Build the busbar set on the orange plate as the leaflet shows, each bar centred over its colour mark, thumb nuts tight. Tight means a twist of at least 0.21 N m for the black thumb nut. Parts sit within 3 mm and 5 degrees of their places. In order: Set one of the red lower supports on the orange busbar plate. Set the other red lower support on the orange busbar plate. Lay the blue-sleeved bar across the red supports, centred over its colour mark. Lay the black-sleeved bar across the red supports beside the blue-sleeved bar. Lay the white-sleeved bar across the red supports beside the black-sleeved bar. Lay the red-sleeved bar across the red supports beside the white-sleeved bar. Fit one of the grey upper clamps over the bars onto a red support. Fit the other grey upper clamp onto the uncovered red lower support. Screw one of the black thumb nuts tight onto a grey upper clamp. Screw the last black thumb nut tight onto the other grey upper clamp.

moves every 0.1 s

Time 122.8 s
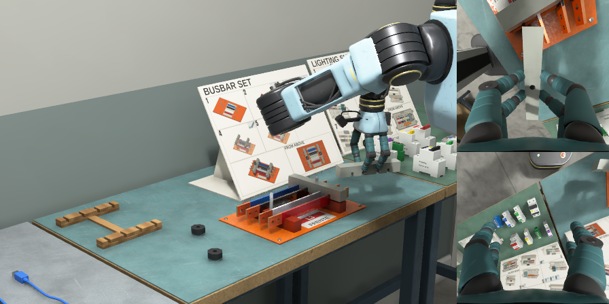C517 R641593730500600500406500466112t519434631i519566631m481566631r481434631e707553695 L584639673500600501475499597017t519516629i519483631m481483630r481516630e529592620

L445494451499535501500
L442494455499535501500
L439495461499535500500
L436495465499534500500
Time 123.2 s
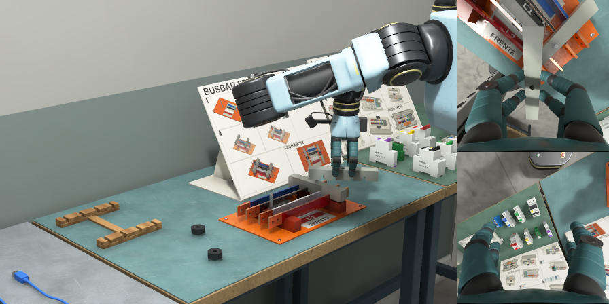C517 R640593729500600500406500467112t519434631i519566631m481566631r481434631e707553695 L566638659500600501513499599017t519516629i519483631m481483630r481516630e517582600

L434494470499533500500
L433494472499533501500
L433494474500532501500
L434494475500532501500
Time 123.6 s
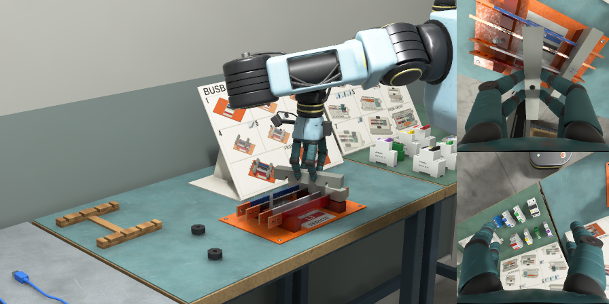C517 R640593729500600500406500467112t519434631i519566631m481566631r481434631e707553695 L545636650500600500547500588017t519516629i519483631m481483630r481516630e513569581

L441495477500528501500
L452497481500523501500
L467502486500516501500
L482508492
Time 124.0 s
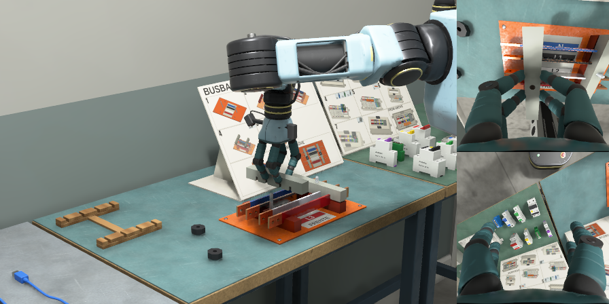C517 R640593729500600500406500467112t519434631i519566631m481566631r481434631e707553695 L528636643500600500569500572017t519516629i519483631m481483630r481516630e514560571

L492509496500505500500
L498507498
hold
hold
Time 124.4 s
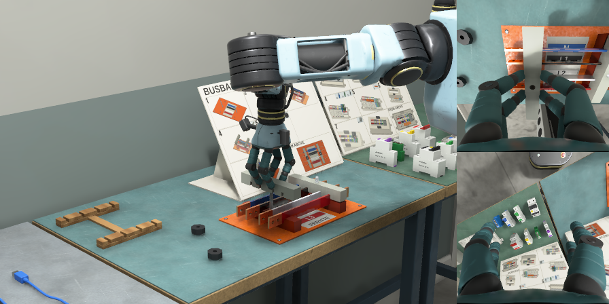C517 R640593729500600500406500466112t519434631i519566631m481566631r481434631e707553695 L526638643500600500572500569017t519516629i519483631m481483630r481516630e514559570

Lt500471483i500545464m500545466r500457468
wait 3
L502499500
L503498500
hold
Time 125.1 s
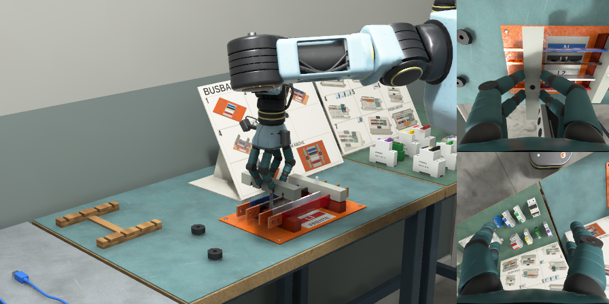C517 R640593729500600500406500467112t519434631i519566631m481566631r481434631e707553695 L526639643500600500572500569017t519516629i519483631m481483630r481516630e514560570

hold
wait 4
L502500500
L502502500
L502504501
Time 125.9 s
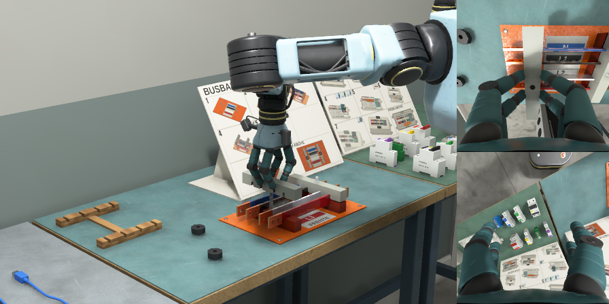C517 R640593729500600500406500467112t519434631i519566631m481566631r481434631e707553695 L526639643500600500572500569017t519516629i519483631m481483630r481516630e514560571

L502505500
L502505500
L501505499
L501506499
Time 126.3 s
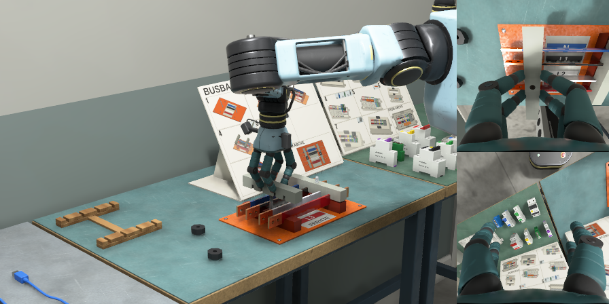C517 R640593729500600500406500466112t519434631i519566631m481566631r481434631e707553695 L527641643500600500572500569017t519516629i519483631m481483630r481516630e514561571

L501506499
L501506499
L501505499
L501505499
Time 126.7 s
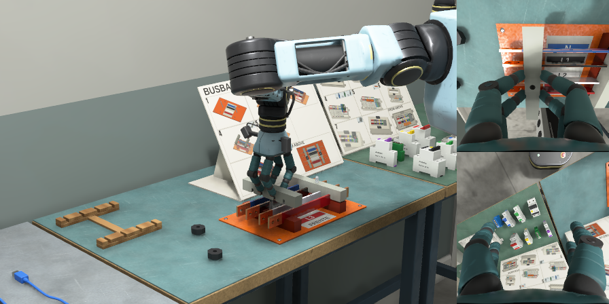C517 R640593729500600500406500467112t519434631i519566631m481566631r481434631e707553695 L526643643500600500572500569017t519516629i519483631m481483630r481516630e514561572

L501506499
L501506500
L501506500
L502505500
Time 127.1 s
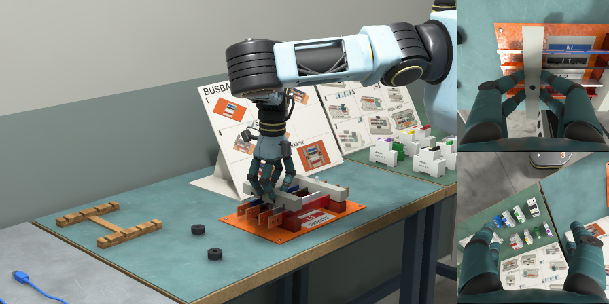C517 R640593729500600500406500467112t519434631i519566631m481566631r481434631e707553695 L526645643500600500572500569017t519516629i519483631m481483630r481516630e514562573

L502505499
L502505499
L501506499t499471484
L501506499
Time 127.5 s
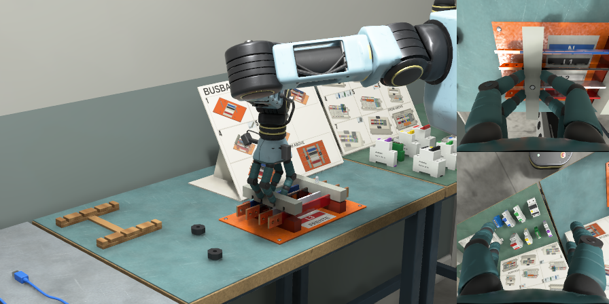C517 R640593729500600500406500466112t519434631i519566631m481566631r481434631e707553695 L527647643500600500572500569017t519516629i519483631m481483630r481516630e514563573

L501506499
L501506499
L501506499
hold
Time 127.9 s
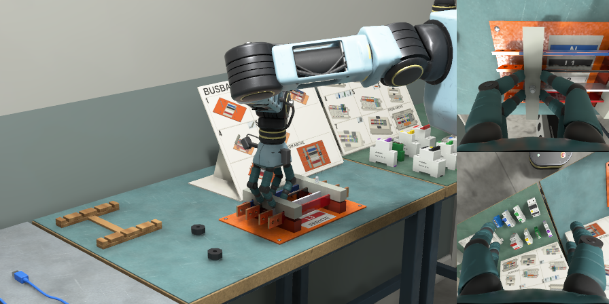C517 R640593729500600500406500467112t519434631i519566631m481566631r481434631e707553695 L526649643500600500572500569017t518516629i519483630m481483630r481516630e514564574

hold
hold
L502500499t500477489i500537476m500537477r500465478
Lt500492497i500514494m500514495r500487495
Lt500501500i500499500m500499500r500501500
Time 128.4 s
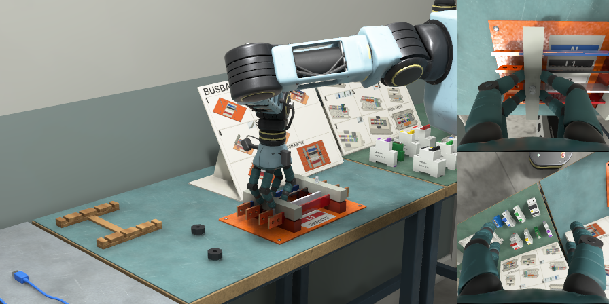C517 R640593729500600500406500467112t519434631i519566631m481566631r481434631e707553695 L526650643500600500572500569018t518517630i519483631m481483630r481516630e514564574

L501500499t500503500i500497500m500497500r500503500
Lt500504500i500496500m500496500r500504500
hold
Lt500501500
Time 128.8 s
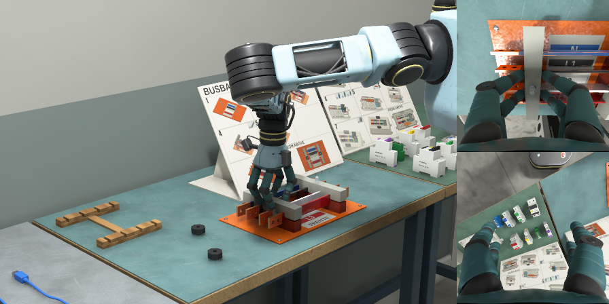C517 R640593729500600500406500467112t519434631i519566631m481566631r481434631e707553695 L527650643500600500572500569026t518521630i519480630m481479630r481521630e514564574

Li500497500m500498500
L501499500
L501491499m500498500
L500482499500499500500
L496474494500497500500t500501500i500498500r500502500
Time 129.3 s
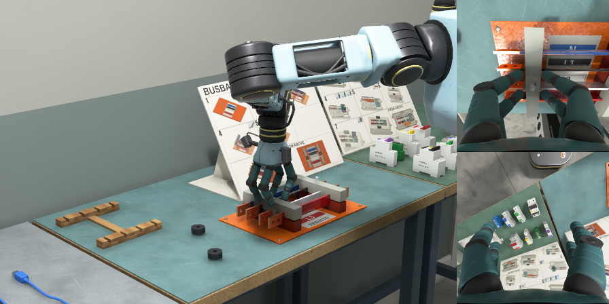C517 R640593729500600500406500466112t519434631i519566631m481566631r481434631e707553695 L526647643500600500572500569028t518521630i519477630m481477630r481521630e514563573

L492472489500494500500t500502501
L483480478500488500500t500503501i500499501m500499501r500503501
L473491470500482500500
L461502467500478500500
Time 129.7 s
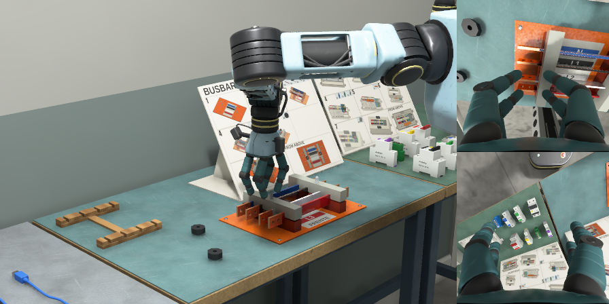C517 R640593729500600500406500466112t519434631i519566631m481566631r481434631e707553695 L522642638500600501564500576032t518523631i519476631m481476631r481524631e515556567

L451508469500475500500m500499500e507486484
L443511475500475500500t500501500e504495492
L438511482500475501500e501502497
L438510489499477501500
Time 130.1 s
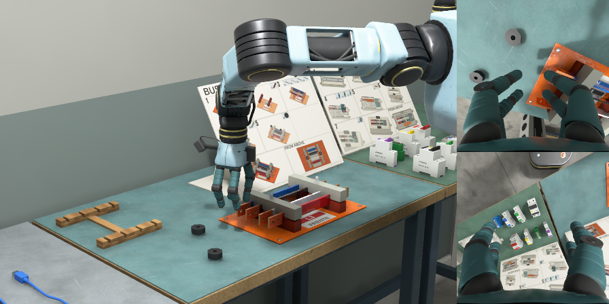C517 R640593729500600500406500467112t519434631i519566631m481566631r481434631e707553695 L505645629500600501542499591032t518524631i519476631m481475631r481524631e517553563

L441509493499479501500
L452510497500484501500
L464511498500488501500
L480513499
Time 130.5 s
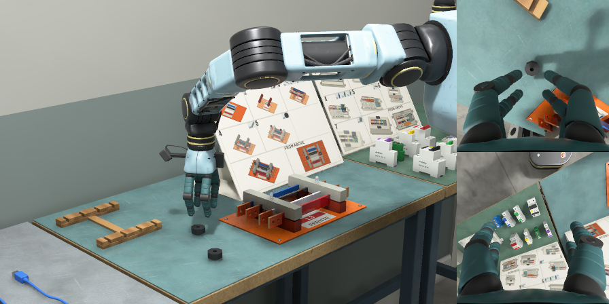C517 R640593729500600500406500466112t519434631i519566631m481566631r481434631e707553695 L487649628500600500521500598033t518525631i519476631m481475631r481524631e516556566

L491513499
L498509499
hold
L501501500
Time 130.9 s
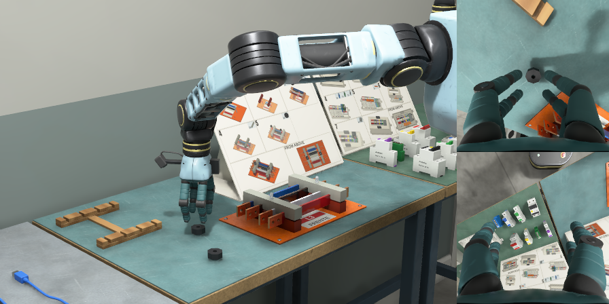C517 R640593729500600500406500467112t519434631i519566631m481566631r481434631e707553695 L485652628500600500520500598033t518525631i519476631m481475631r481524631e515558568

hold
hold
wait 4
L502508500t500496500i500505500m500505500r500495500
L502517500500501500500
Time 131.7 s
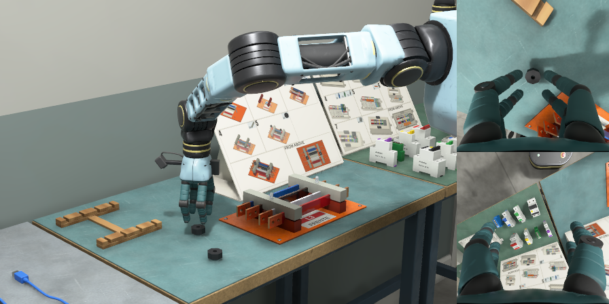C517 R640593729500600500406500467112t519434631i519566631m481566631r481434631e707553695 L485653628500600500520500598029t518523631i519478631m481477631r481522631e515559568

L502524500t500496500i500504500
L502524499t500494498i500510497m500509497r500490497
L501517499t501500500i500502500m500501500r500499500
L502509499t500500501i500499500
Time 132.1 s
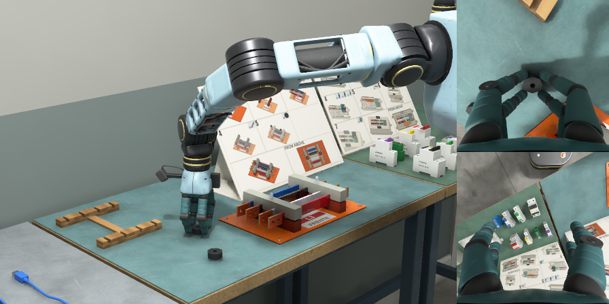C517 R640593729500600500406500466112t519434631i519566631m481566631r481434631e707553695 L485660628500600500521500598018t518518630i519484630m481483630r481516630e514562571

hold
hold
hold
Lr500501500
Lt500494500i500504500m500504500r500495500
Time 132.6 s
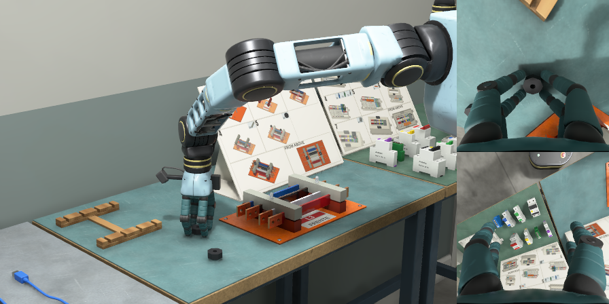C517 R640593729500600500406500467112t519434631i519566631m481566631r481434631e707553695 L486661628500600500521500598022t518519631i519481631m481481631r481519631e514563571

hold
Lt500494500i500505500m500505500r500495500
Lt500496500i500505500m500504500r500495500
Li500501500m500501500r500498500
